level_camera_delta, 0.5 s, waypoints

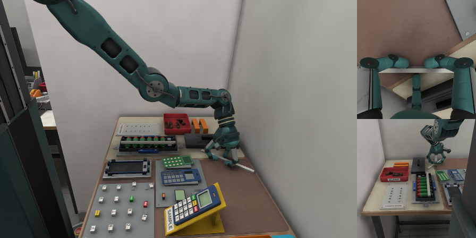R 199 510 638, 0 100 0, -46 0 89, 35, tips 0 -26 137, 22 13 137, -23 13 136. Base. Camera 496, 3 46 89, 100 -5 0

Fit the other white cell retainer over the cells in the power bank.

R498500499500500500487t500507500i493496500m505497500 B500500500
